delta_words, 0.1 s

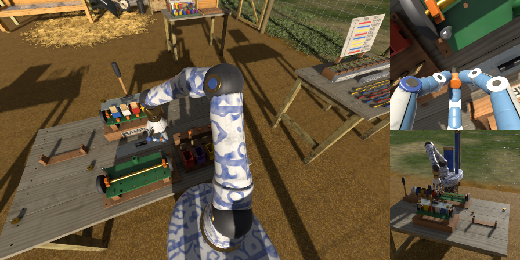R -174 624 466, 1 100 1, -77 0 64, 12, tips 0 -13 146, 13 7 146, -12 7 146. Base. Camera 784, 0 77 64, 100 0 0

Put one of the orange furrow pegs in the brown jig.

R left 35 up 6 near 43 tipaway 0 close 12t500514493i482490489m517490489 B500500500
